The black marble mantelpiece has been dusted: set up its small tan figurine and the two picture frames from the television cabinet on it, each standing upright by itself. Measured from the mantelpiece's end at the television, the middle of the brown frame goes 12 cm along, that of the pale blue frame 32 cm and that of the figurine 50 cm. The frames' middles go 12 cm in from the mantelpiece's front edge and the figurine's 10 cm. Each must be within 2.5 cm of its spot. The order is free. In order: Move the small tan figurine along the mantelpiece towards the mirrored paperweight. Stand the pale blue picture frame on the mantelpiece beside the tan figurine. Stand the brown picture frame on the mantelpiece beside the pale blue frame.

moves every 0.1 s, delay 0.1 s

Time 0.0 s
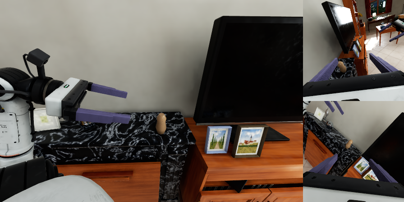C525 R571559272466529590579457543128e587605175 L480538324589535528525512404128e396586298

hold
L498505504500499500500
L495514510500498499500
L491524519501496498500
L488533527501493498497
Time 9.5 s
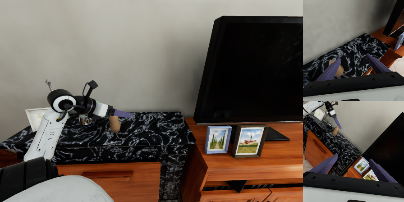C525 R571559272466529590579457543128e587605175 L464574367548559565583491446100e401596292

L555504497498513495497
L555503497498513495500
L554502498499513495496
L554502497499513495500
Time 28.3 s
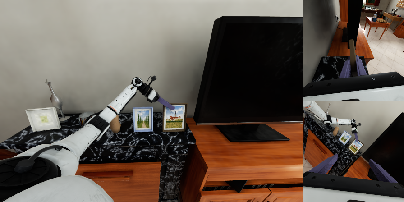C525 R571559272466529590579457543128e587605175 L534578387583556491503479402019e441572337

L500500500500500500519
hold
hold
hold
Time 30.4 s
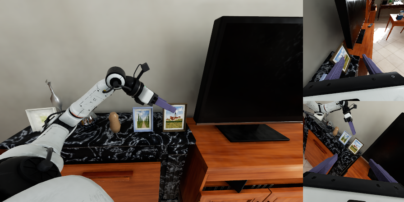C525 R571559272466529590579457543128e587605176 L521557355575558531540497409072e412565328

L499501499500500500500
hold
hold
hold
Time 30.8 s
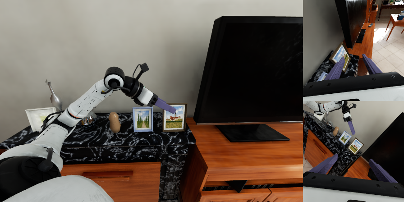C525 R571559272466529590579457543128e587605175 L521557355575558532541497409072e411565328

hold
hold
hold
hold
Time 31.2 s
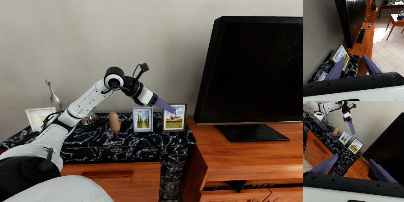C525 R571559272466529590579457543128e587605175 L521557355575558532541497409072e411565328

hold
hold
hold
hold
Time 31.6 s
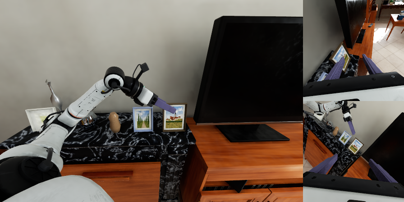C525 R571559272466529590579457543128e587605175 L521557355575558532541497409072e411565328

done
